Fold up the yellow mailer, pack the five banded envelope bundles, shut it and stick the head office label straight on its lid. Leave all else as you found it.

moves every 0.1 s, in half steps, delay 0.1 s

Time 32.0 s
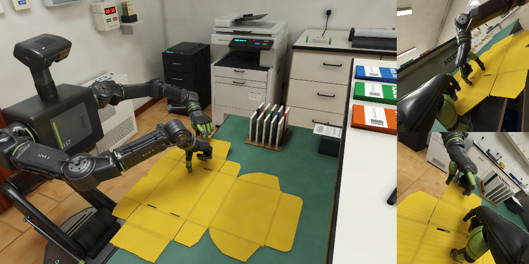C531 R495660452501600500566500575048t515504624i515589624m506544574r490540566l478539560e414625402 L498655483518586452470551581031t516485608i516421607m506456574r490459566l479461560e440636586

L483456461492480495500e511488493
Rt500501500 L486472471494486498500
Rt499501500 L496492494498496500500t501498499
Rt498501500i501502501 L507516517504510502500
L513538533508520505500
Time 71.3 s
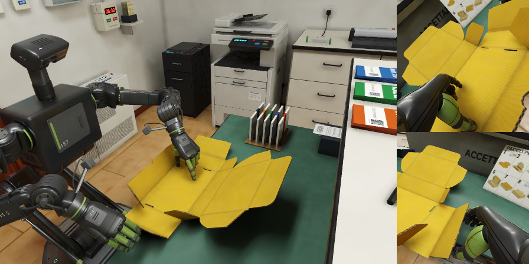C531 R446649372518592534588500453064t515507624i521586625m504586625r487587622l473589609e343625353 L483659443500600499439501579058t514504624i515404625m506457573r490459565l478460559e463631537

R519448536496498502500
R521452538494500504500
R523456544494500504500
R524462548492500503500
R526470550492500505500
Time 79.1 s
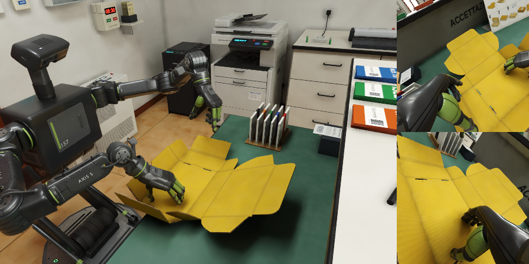C531 R469659409501600500600499508070t515504624i521590625m504589625r487590622l472592608e381626366 L501622464473596489424486563079t515511623i520398625m504435617r488449607l479460587e463613542

Rt503500501 Lm500483500l496462498
Lm500491500r501490498l500485493
L500500498t500499500i500497499m500496499r500497499l500494497
L506504496500498502500
L515510493502496502500t500497501r500503500l500501500
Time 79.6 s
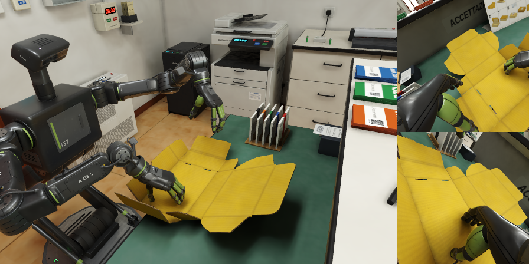C531 R469659409501600500600499508071t515504625i521590625m504591625r487590622l472592608e381626366 L501622464473596489424486563096t515512623i521399626m504394625r487394622l472398603e463613542

Rm500507501 L525516490504494502500i500499500m500503500
L531518486504492504500t500495501i500502500m500505500r500504500l500502501
L533520487502492504500t500491502i500501500m500503501r500503500l500501501
Rm500506501 L533520487502492502500t500495500i500502500m500505500r500504500l500503502
L535522489504490502500t500495501i500503500m500503500r500504500
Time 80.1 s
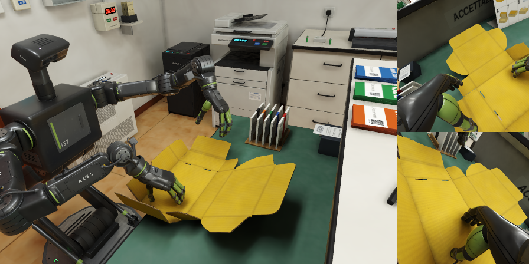C531 R469659409501600500600499508071t515504625i521590625m504591625r487590622l472592608e381626366 L507627462470595489421482559091t515505625i521400626m504399625r487398622l472399604e464613536

Rt503500500 L533520489504490504500t500486502i500508502m500506501r500506500l500505502
Rm499506501 L533520487502492504500t500498499i500504499m500504500l500502501
L533520487502492502500t500502500i500499500m500501500r500504500l500503502
Rm499505501 L535522487504490502500t500494500i500503500m500502500r500503500
L535526487504490502500t500500499i500503500m500505500r500504500l501503501
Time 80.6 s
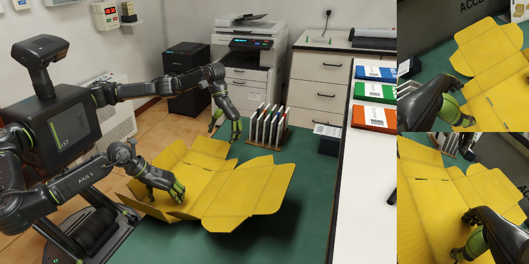C531 R469659409501600500600499508071t515504624i521590625m504591625r487590622l472592608e381626366 L517633458468594489417478551078t515498625i521405626m504405625r487405622l472403606e464612527

L533538485502492502500t500502499i500502499m500505500l500502501
L533550483502494502500t500504499i500500499m500504500
L527558482t500500499i500502499r500501500
Rm500505501 L517560483500498500500t500492500i500503501m500502500
Rm500504501 L499552488500498504500t500499500i500502500m500501500
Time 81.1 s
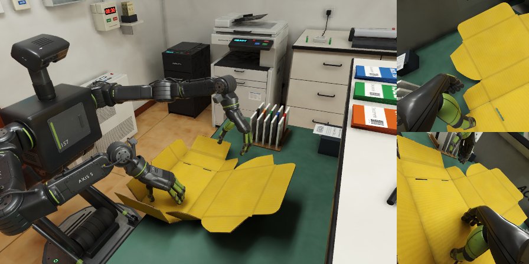C531 R469659409501600500600499508071t515504624i521590625m504591625r487590622l472592608e381626366 L526645454466593489415474545073t515498625i521408625m504410625r487409622l472408608e462612513

L481536492500498506500
L472518496500498506500m500499500
L472504500500500506500
L482498501500500506500
hold
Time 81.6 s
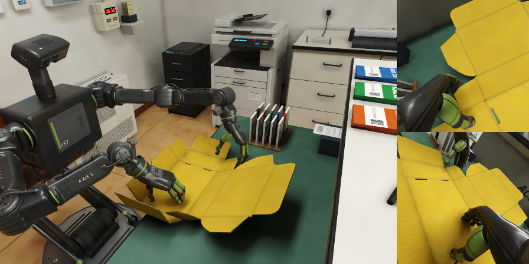C531 R469659409501600500600499508072t515503624i521590625m504590625r487590622l472592608e381626366 L521653452461591488416470545071t515496625i521409625m504410625r487410622l472408608e463619516

Rt503501500m500504501 Li500502500
hold
Rm499503501
Rt503502501
L498498500
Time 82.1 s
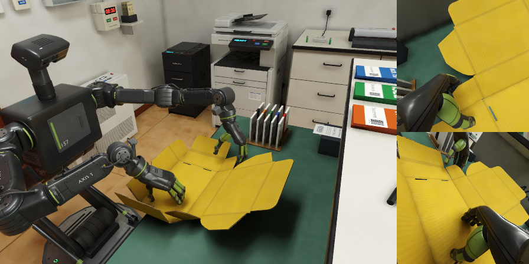C531 R469659409501600500600499508072t515503624i521590625m504590625r487590622l472592608e381626366 L521653452460591488416469544071t515496625i521410625m504410625r487410622l472408608e463619516

Li501502501
hold
hold
Li500502500
Rt503503500
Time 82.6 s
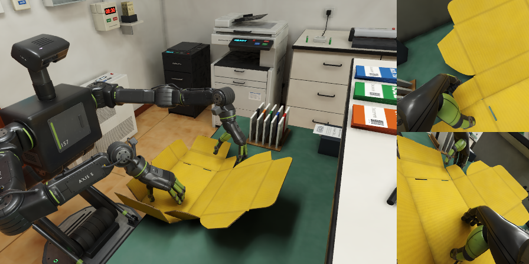C531 R469659409501600500600499508072t515503625i521590625m504590625r487590622l472592608e381626367 L521653452460591488416469544071t515496625i522410626m504410625r487410622l472408608e463619516

L494498504496500500500e504504522
L485496509488500499500e506518557
Rm500502502 L475494518478502498500
L464494525470504498500i499502500
Rt503503501 L458490527468508498500
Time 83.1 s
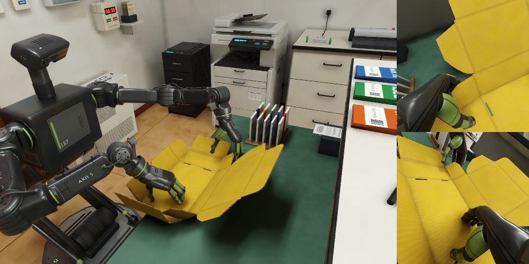C531 R469659409501600500600499508072t515503624i521590625m504590625r487590622l472592608e381626366 L517652454461589478416476548071t515496625i521410625m504410625r487410622l472408608e464623527

L454484521472516494500
Rm500502501 L455482509479524490500
L454482498483530489500
L453482484487530489500i501502500
Rt503504500 L452486466491524491500
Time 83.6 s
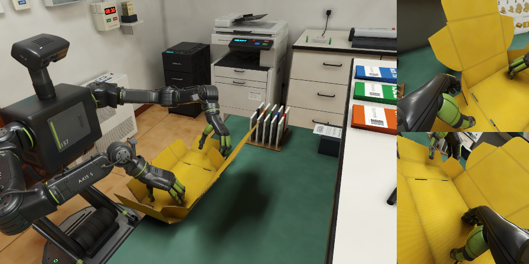C531 R469659409501600500600499508071t515503625i521590625m504590626r487590622l472592608e381626366 L505648457463586466426495567071t515496625i520410625m504410625r487410622l472408608e461633546

L459494459494514496500
L475500462498506498500
Rm500501501 L490502477
L498498500i501499500
L508492527500502500500i500501500m500501500r500501500l500501500
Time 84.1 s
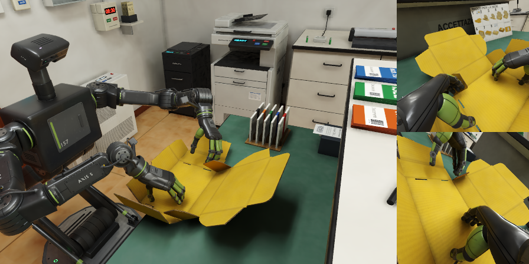C531 R469659409502600500600498508071t515504624i521590625m504591625r487590622l472592608e381626366 L497647449463587466433500574070t515496625i521412625m504410625r487410622l472408608e462635543

L518486554500504498500t500495500i500503500m500502500
L518474558503510492500t501486500i499509500m500504500r500503500l500502501
Rt503504501m499500501 L507460541503520484500t501474497i500514499m500508499r500502500
L496450524506528478500t501476497i500514499m500509499r500504500l501503501
L493450517508528479500t499508500i500494500m500501500e506464496
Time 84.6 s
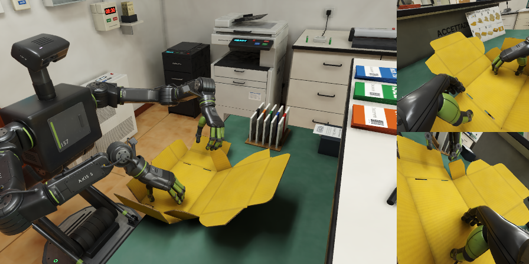C531 R469659409502600500600499508071t515503624i521590625m504590625r487590622l472592608e381626366 L500640461467590472442504581043t516478624i521423625m504416625r487412622l472410609e461632548

Rt504505501 L493450515506528478500t499516502i500491501m500499501r500504500l500504500e506464494
Rm500500501 L493452517506528478500t499516501e505472492
L493456513504530478500t500504500i501500500m500502500r500503500l499501500e505472490
Rt502503500i500499500 L495462508502530480500i500502500l500502500
Rt501505500i500497500m500498500 L500472504500530480500t500496500i500501500m500501500r500503500l500503500
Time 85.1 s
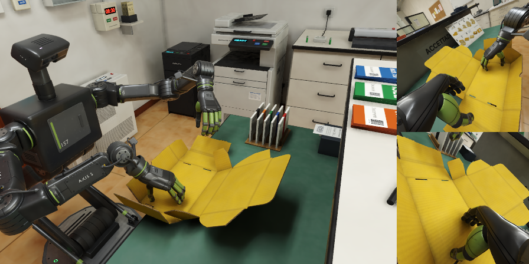C531 R469659409501600500600499508071t515504625i521590625m504590625r487590622l472592608e381626366 L499628466482597484468510594056t515489625i521418625m504418625r488417622l472414609e462624547

Rt501510500i500495500m500497500 L504480498498530480500t501489499i500504500m500502500
Rt501512500i500495500m500496500 L508486495495530482500t500496500i500502500r500503500l500502500
Rt501509500i500498500m500497500 L511492493493530481500t501489498i500508499m500505499
Rt501507500i499500500 L511498489493530481500t500503500i500501500m500502500r500502500l500502500
Rt501505500i500501500m500498500 L513502487491530483500
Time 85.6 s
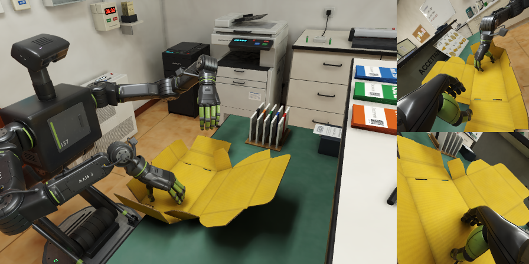C531 R469659409501600500600499508069t514504624i521586625m504591625r487590622l472592608e381626367 L501624465496598483499517599041t516479624i521424625m504422625r488421622l472418609e463621543

Rt501504500 L515504485491530483500t499505501i500499501m500501501r500502500l500502500
Ri500502500 L515506485491530483500m500501500r500501500
Rt501503501 L515506485489532483500t500497500i500502500r500502500l500501500
L517506485489532483500t500499500m500501500r500501500
Rt501502501m501499501 L517506483489530483500t500499500m500502500r500502500l500502500
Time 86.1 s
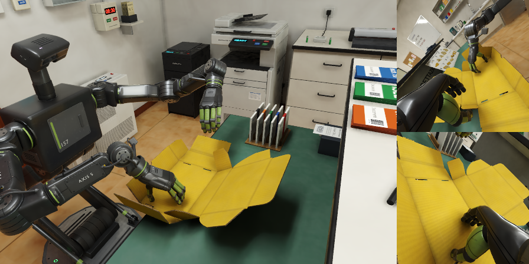C531 R469659409501600500600499508070t514503624i521586625m503591625r487590622l472592608e381626366 L506625461505596474531523592044t515482624i521424626m504423625r488423622l472420609e464621535

Ri500503500 L517506483489530483500
L515506487491526485500i500501500
L511506491495520490500
L507502492497514492500
R494522500
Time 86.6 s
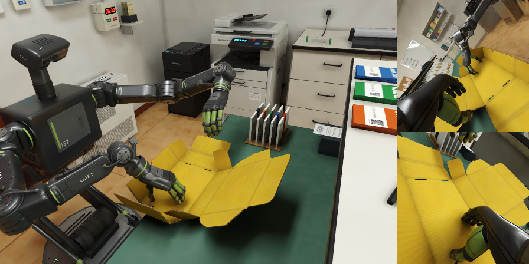C531 R469659409501600500600499508071t514503624i521589625m504590625r487590622l472592608e381626367 L510627457510593464555525580042t515482624i521425626m504425625r488424622l472422609e464618526

hold
hold
L500516498502502500500t500497500i500502500m500501500r500502500l500502500
L503534492502504500500t500492499i500505499m500502499r500504500l500504500
L503552484502504498500t500498500i500502500m500501500
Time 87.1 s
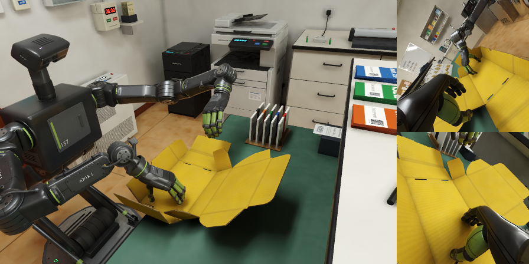C531 R469659409501600500600499508071t514503624i521589625m504590625r487590622l472592608e381626367 L511630457510593464557524578040t515481624i521426626m504425625r488425622l472423609e464617525

L506562480502504498500t500494499i500504499m500503499r500504500l500504500
Rt501503500 L506562480t500501500i500499500m500499500
L504552480500502500500t500495499i500502500m500501500r500504500l501504500
L501540484t500498501i500503501m500504501
L503526490m500504500
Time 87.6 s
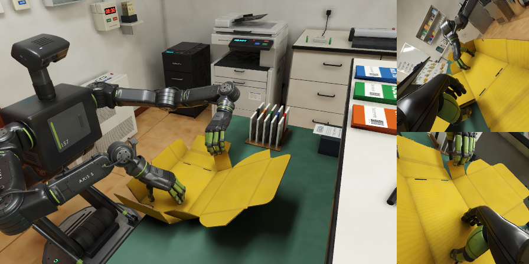C531 R469659409501600500600499508071t515503624i521589625m504590625r487590622l472592608e381626367 L512645451509593465560523577032t515475624i521429625m504427625r488431622l472429609e463623520

L500512494m500505500
Rt500502500 L498502498t500496499i500503499m500501499
Lt500500499i500501499m500502500
Lt500498500i500503500m500504501r500503500l500503500
Lt500497500i500502500m500501500
Lt500498500m500503500
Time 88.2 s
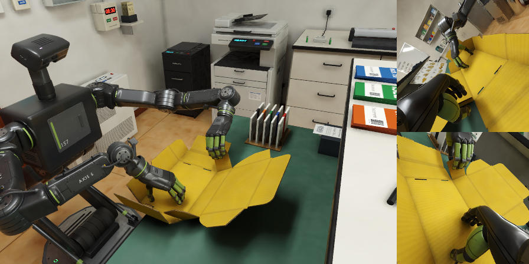C531 R469660409501600500600499508072t514503624i521589625m504590625r487590622l472592608e381626366 L512648451509593465560523577024t515473624i521434625m504433625r488433622l473431609e463625519

Lt500496499i500502499
Lt500498500i500503500m500504500r500503500l500503500
Li500501500m499500500
Lt500494499i500503500m500501500
Lt500499500i500499500
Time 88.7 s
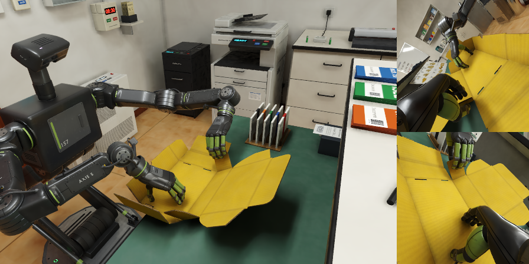C531 R469660409501600500600499508072t514503624i521589625m504590625r487590622l472592608e381626366 L512648451509593465560523577016t515469624i521438625m504436625r488437622l473435609e463625519

Lt500495498i500503499m500503499
Lt500501500i500500501m500501500
Lt500496499i500503500m500501500r500503500l500503500
Lt500504501i500498500m500499500
Lt500498500i500501499m500502500
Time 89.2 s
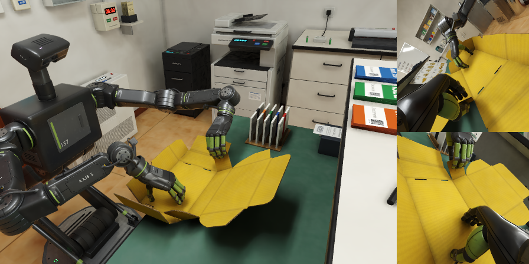C531 R469660409501600500600499508072t514503624i521589625m504590625r487590622l472592608e381626366 L512648451509593465560523577011t516465623i521439625m504438625r488438622l473436609e463625519

Lt499501501i500501500m500503500
Lt500499500i500501500m500501500
Lt500494498i500504499m500501499
Lt500501500i500499500m499500500
Lt500496499i500501500m500502500
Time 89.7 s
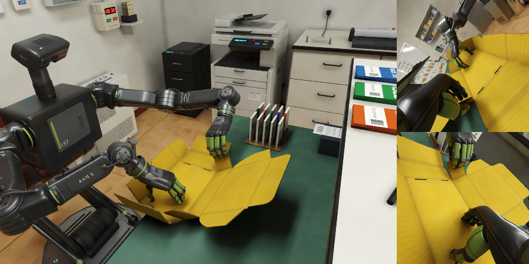C531 R469660409501600500600499508072t514503624i521589625m504590625r487590622l472592608e381626366 L512648451509593465560523577008t515464623i521441624m504439625r488441622l473439609e463625519

Lt501493498i500503499m500503499
Lt501490497i500505499
hold
Lm500502499r500504500l500504500
Li499503499
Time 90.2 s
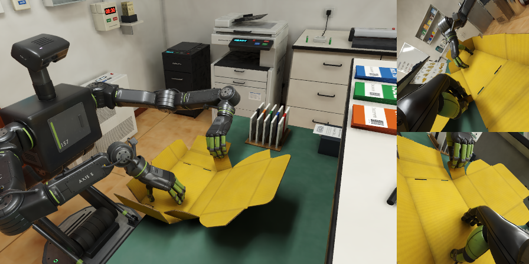C531 R469660409501600500600499508072t514503624i521589625m504590625r487590622l472592608e381626366 L512648451509593465560523577001t516458622i521443624m504442624r488441622l473439609e463625519

Li499504499m500503500r500502499
Lt501494498r500503499
Ll500501500
Lt501493498r500502499
Lt501492498i500504499m500503499r500502499l500501500
Ll500501500
Ll500501500
Lt501491497i500505498l500502500
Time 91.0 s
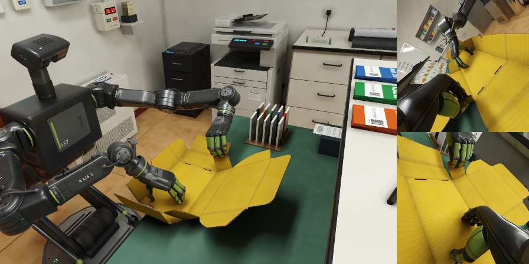C531 R469660409501600500600499508072t514503624i521589625m504590625r487590622l472592608e381626366 L512648451509593465560523577000t515459623i520444624m504443625r487442622l472444609e463624519

L498500498m501504499
L492500495500500498500
L487498493502500498500
L483498491508496495500e503508518
L479500486515492493500e502506520
L477502486517488491500
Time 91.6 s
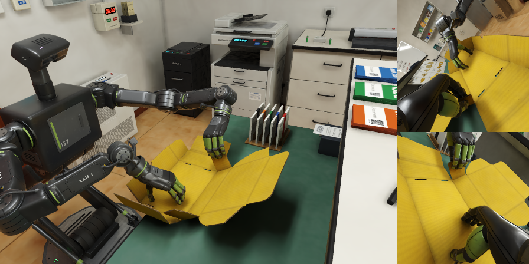C531 R469660409501600500600499508072t514503624i521589625m504590625r487590622l472592608e381626366 L510647449513594469559518579000t515458623i521445624m504444625r487443621l472445609e463626521

L481502488517484491500
L485504489517482491500
L487504489517482491500
L487506489517482491500
R494518500 L489506489515480493500
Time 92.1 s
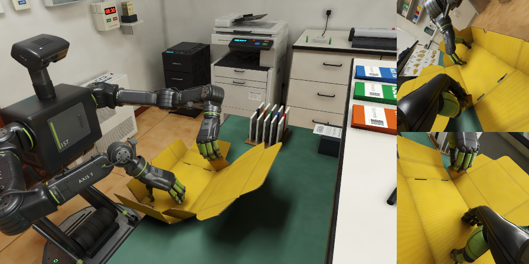C531 R469660409501600500600499508072t514503624i521589625m504590625r487590622l472592608e381626367 L506647446525596487547500588000t515458623i521445624m504444625r487444621l472445610e464627525

R496500500 L489508489515480493500t502490496
R496474500 L489508489515478493500
R498434500t500500501e508460503 L489510489513478493500
R498402502 L487510493511478493500
R498394502 L488512499505484492500
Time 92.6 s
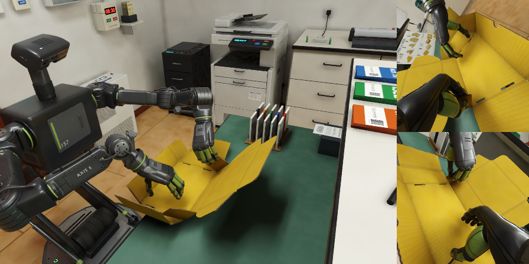C531 R469650409500600500600500508070t514504624i521589625m504590626r487590622l472592608e382622367 L503648443532595504529486595000t515458622i521445624m505444625r487444621l472445610e464625524

R496398500500502500500i500499500r500498500l500498501 L490512503498490494500
R483410489500510500500t501507500i500495500m500498499 L494510506
R470430476502520500500t501502500m500495500r500496500l500496501
R462454469504526498500t500502499l500496500 L500504502500498500500
R458474467504526498500t500502499i500496500m500495500r500495500l500496500 L500504502
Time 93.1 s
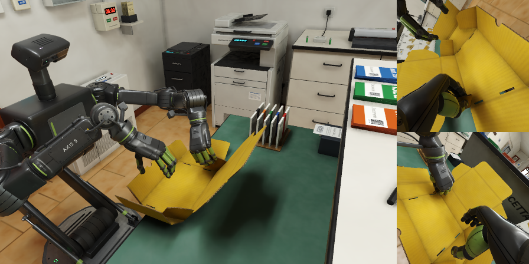C531 R464627405501600502600500497063t515508625i521585625m504586625r487587622l472588609e382610367 L501649443536593507523485596000t515458622i521445624m505444625r487444621l472445610e464626526

R458484467504526500500t500503500m500496500r500496500l500497500 Lr500500501l499502499
R458486469504526500500t500505500i500495500m500495500r500495500l500495500e465488483
R460486469502528500500t500505500i500496500m500495500r500496500
R460486467504528500500i500495500m500495500r500495500l500496500 Lr501503499l500501500
R458488467504526498500t500504500i500496500m500496500r500495500l500497500
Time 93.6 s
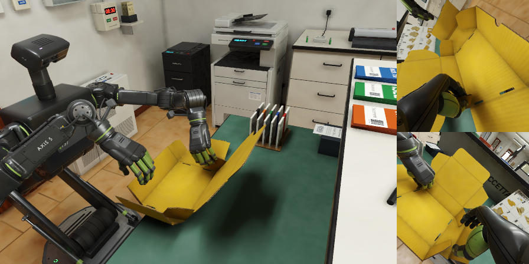C531 R453623396502600505596499471051t515513624i521579625m504579625r487580622l472581609e372607362 L501649443536593507522485596000t515458622i521444624m505444625r487443622l472445609e464626526

R457490465506524498500t500504500i500495500m500495500r500495500l500495500
R455496458508520499500t500504500i500496500m500496500r500496500
R452502452512516495500t500504500i500495500m500495500r500494500l500496500
R446514442517510491500t500504500i500496500m500496500l500496500
R445528438521504490500t500504500i500497500m500496500l500496500
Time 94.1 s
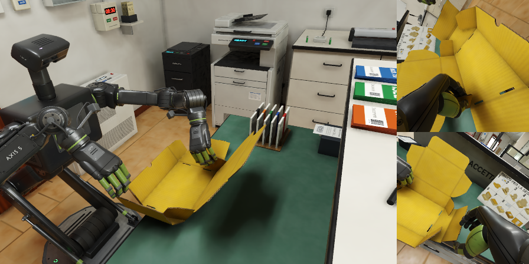C531 R441622384508599514588499453038t515518624i521572625m504572625r487572622l472575609e358609356 L501649443536593507522485596000t515458622i521444624m505444625r488444622l472445609e464626526

R459548461519500491500t500504500i500498500e413534487
R477564488513500493500t500504500e434526495
R491568509506496494500t500506499i500496499m500498499
R498564522503490492500t500499500i500501500m500501500
R506544529497480488500t500500501i500501500l500501500
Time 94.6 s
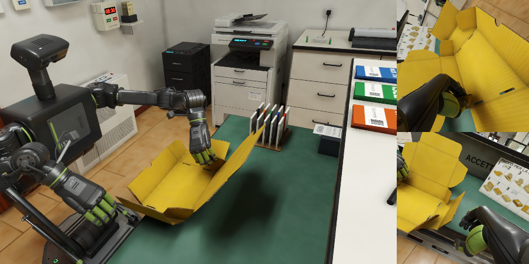C531 R434638378515595526589499454028t515525624i521568625m504568625r487570622l472572609e338618353 L501650443536593507522485596000t515458622i521444624m505444625r488444622l472445609e464627526

R511522533493474485500t500499501
R512510529493476487500 Lt503490497r500501499
R508506521495482492500
R503502512496490496500
hold
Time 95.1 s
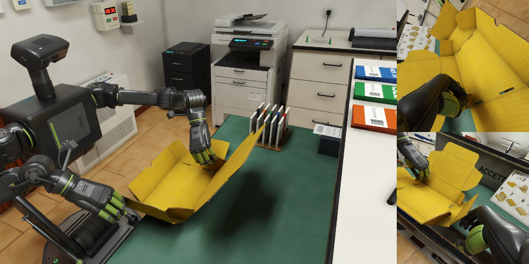C531 R436643384520595524595487473031t515524625i521569625m504570625r487570622l472573609e335622353 L501650443536593507522485596000t516458623i521444624m505444625r488444622l472445609e464626526

Lt502490496r499500500
hold
R500496502
R508494503500498500500
R516488503498496500500
R524484506496494500500
R529480510494492502500
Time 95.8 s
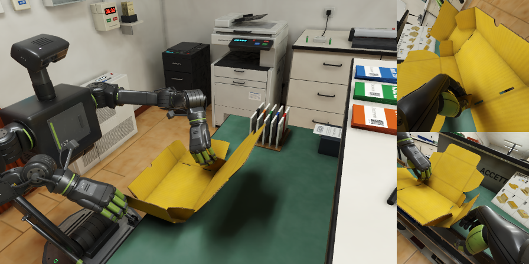C531 R438643385519595524596487475031t515524625i521569625m504570625r487570622l472573609e337622353 L501650443536593507522485596000t516458623i521444624m505444625r487444622l472445609e464626526

R526478522492496501500 Li500506498r501502499
R518478531492500501500
R515478535492500501500
R515480535490500501500
R515484535490502501500i500501501
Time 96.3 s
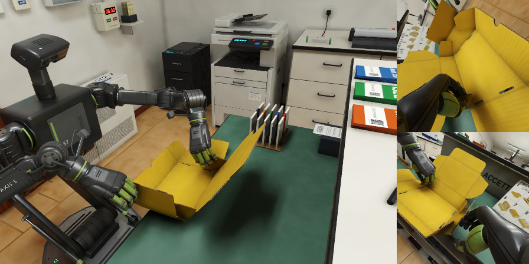C531 R444638390517597519597487479031t515524625i521569625m504570625r487570622l472573609e348620353 L501650443536593507522485596000t516458623i521444624m505444625r488444621l472446609e464626526

R513486535490502501500
R512490531492500501500i501501501 L498506504498498496500
R508494523496500502500 L494508504495496490500
L490510505493492485500t502490496r500501500l501500500
R502496504 L488512505491490481500
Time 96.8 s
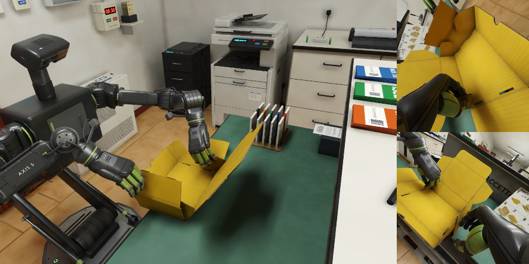C531 R447635398516598511597487479031t515524625i521570626m504570625r487570622l472573609e358618355 L501650443539592505520486597000t516458623i521444624m505444625r488444621l472445609e464628528

Ri500501499 L488514505490490477500
L486516505490492477500
L487516507490494477500
L487516507488496477500
L487516507488496477500
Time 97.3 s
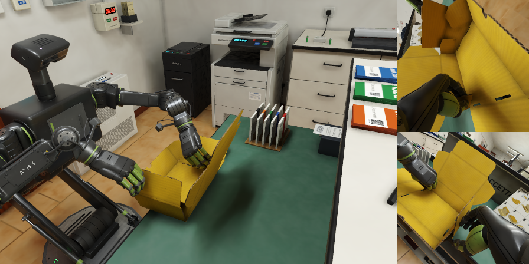C531 R448635398516598511597487479031t515524625i521570625m504570625r487570622l472573609e358617356 L498653444557582501510491599000t516458623i521444624m505444625r487444622l473445610e463633537

L490518505490496477500
L490518505490498477500e492520525
Ri500500501 L490518505490498477500
L492516503489498481500
L494512504493498487500
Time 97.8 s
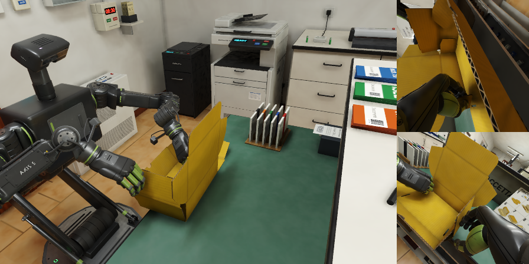C531 R448635398516598511597487479031t515524625i521570625m504570625r487570622l472573609e358617356 L496656444574567495507499600000t516458623i521444624m505444625r487444622l473445610e460640544

L496508504496498494500
Ri500501500
hold
hold
Lt504489496m499503499l500502499
hold
R498500502
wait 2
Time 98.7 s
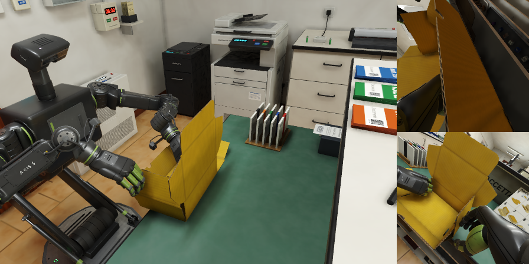C531 R447635398516598511597487479031t515524625i521570626m504570625r487570622l472573609e358617356 L496657444579562494506503600000t515458623i521445624m503444625r487444622l472444609e459642545

hold
R498500504498500498500t500498500i500503500m500501500r500502500l500501500
R496500504496500496500t500496500i500506500m500504500r500505500l500504500
R494502504494500494500
R492502503493498491500t500495500i501507500m500505500r500504500l500505500
R492502505493498491500t500496499i501507499m500504500r500503500l500504500
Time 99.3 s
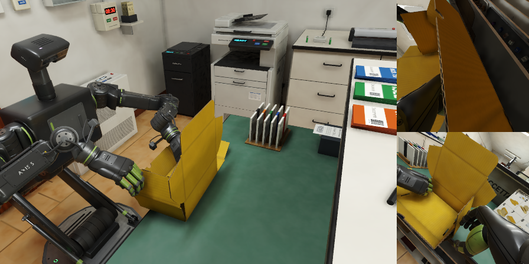C531 R447635398519598509596483479037t515521625i521574625m504573625r487574622l472576609e357618355 L496657444579562494506503600000t515458623i521445624m503444625r487444622l472444609e459642545

R492502505493500491500t500495499i501507499m500504500r500504500l500504500e490498499
R492504505493500491500t500495500i501508500m500504500r500505500l500504500e486498497
R492502505493498491500t500494500i501509500m500506500r500506500l500505500
R493504508493498491500i500508500l500505500
R493504508493500489500t500495500i500508500m500505500r500505500l500505500
